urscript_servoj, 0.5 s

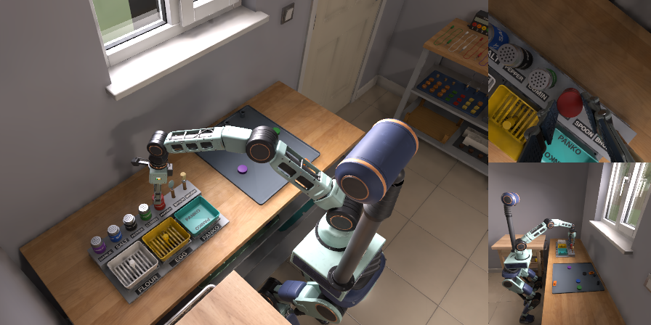R joints -20 52 15 57 -9 64 -19, 630 328 126, 9 12 -99, 78 -62 -1, 43. Torso joints 309. Base. Camera -187 792 1364, 42 -50 -76, -74 -67 4
servoj([-0.3452, 0.9136, 0.2683, 0.9902, -0.1639, 1.1233, -0.3370])
rq_move(176)
set_torso([0.309])
set_base([0.000, 0.000, 0.0000])

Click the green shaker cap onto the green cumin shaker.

servoj([-0.3433, 0.9125, 0.2686, 0.9919, -0.1637, 1.1227, -0.3384])
rq_move(148)
